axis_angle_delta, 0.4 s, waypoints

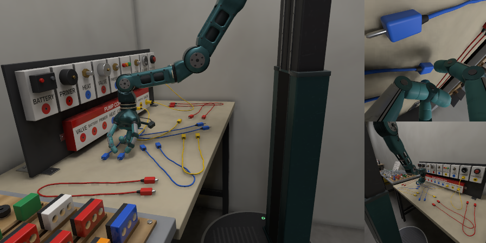R 525 152 22, 8 70 -71, 9 70 71, 33, tips 0 27 114, 21 12 152, -20 12 153. Base. Camera 292 963 372, 3 -95 -30, -100 -1 -5

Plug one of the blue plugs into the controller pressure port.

position: 0.0 -0.1 -1.4; rotation: -0.49 -0.62 -0.62 0.6; gripper: 3.3; thumb: 0.0 0.0 -0.1; index: 0.0 0.0 -0.1; middle: 0.0 0.0 0.0
base: 0.0 0.0 0.0
